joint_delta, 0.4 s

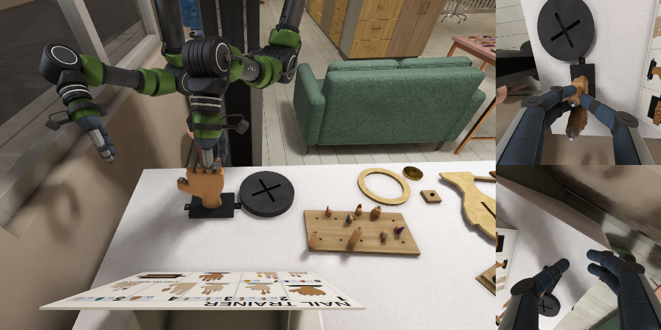R joints 59 -6 126 51 -99 120, 353 -450 174, 20 7 -98, -92 -33 -21, 25, tips 0 -22 146, 12 21 147, -12 21 147. L joints -46 26 91 -12 -85 -161, 485 -172 190, -10 5 -99, 90 -41 -11, 3, tips 0 9 143, 12 -11 146, -12 -11 146. Torso joints 786. Camera 921 -194 584, -70 16 -69, 26 97 -3

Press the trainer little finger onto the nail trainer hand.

R500501499500500500501t500500500i500500500m500500500 L500501499499502501497t500475486i500524489m500523489
